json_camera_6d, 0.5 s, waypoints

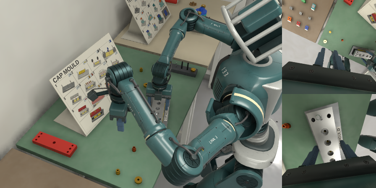R 79 56 1395, -1 74 67, 99 12 -11, 68. L -63 98 993, -1 74 68, 16 -67 73, 25. Base. Camera 1046, 1 -74 -68
{"right": {"position": [0.079, 0.056, 1.395], "rotation": [0.161, -0.664, 0.730, 0.987, 0.116, -0.113], "gripper": 0.068}, "left": {"position": [-0.063, 0.098, 0.993], "rotation": [-0.987, -0.117, 0.113, 0.162, -0.667, 0.727], "gripper": 0.025}, "base": [0.000, 0.000, 0.000]}

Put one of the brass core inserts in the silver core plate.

{"right": {"position": [0.074, 0.008, 1.380], "rotation": [0.162, -0.664, 0.730, 0.987, 0.115, -0.115], "gripper": 0.036}, "left": {"position": [-0.063, 0.098, 0.993], "rotation": [-0.987, -0.117, 0.113, 0.162, -0.667, 0.728], "gripper": 0.025}, "base": [0.000, 0.000, 0.000]}
